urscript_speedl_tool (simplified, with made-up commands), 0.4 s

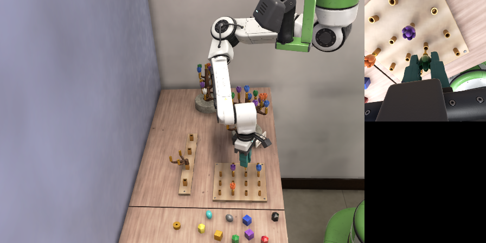R 140 1056 1122, 0 100 0, 49 0 87, 20. Base. Camera 1149, -6 60 80, 100 10 0

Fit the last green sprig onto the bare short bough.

speedl(in_tool([0.147, -0.053, -0.120, -0.01, -0.01, 0.00]), a=5)
rq_move(255)
set_base([0.000, 0.000, 0.000])
